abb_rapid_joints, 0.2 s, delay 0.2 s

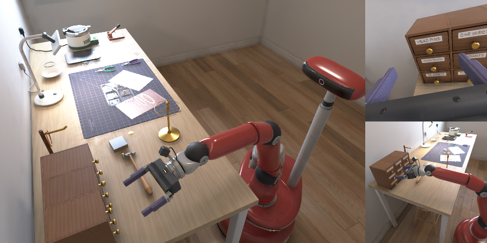R joints 24 13 -14 70 8 20 -6, 615 -386 164, 80 -57 -20, -58 -82 1, 110. Torso joints 89. Camera 970 -105 822, -71 -27 -65, -35 94 -1
MoveAbsJ [24.0,12.9,-14.0,69.6,8.4,19.6,-5.6], vmax, fine, tool0;
g_MoveTo 109.7;
Set_torso [89.5];

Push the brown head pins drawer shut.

Stop;
